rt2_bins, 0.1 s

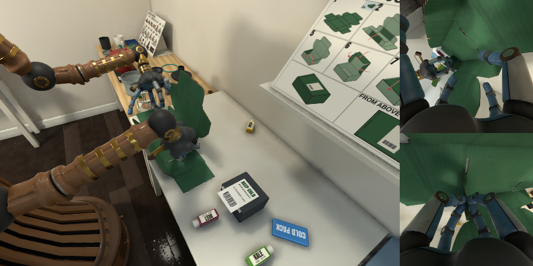R 690 -112 52, 39 32 -87, 50 72 49, 7, tips 0 -14 176, 13 0 176, 1 13 176, -14 0 176. L 672 147 94, 3 -77 -64, -8 63 -77, 81, tips 0 52 179, 139 0 161, 0 -48 179, -85 0 179. Base. Camera 478 -599 651, 36 62 -70, 88 -47 3

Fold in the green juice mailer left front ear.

0 128 128 128 128 128 128 255 128 128 128 128 127 129 128 128 128 128 129 128 125 118 120 128 132 128 151 128 128 128 128 128 128 128 128 128 128 128 128 128 128 128
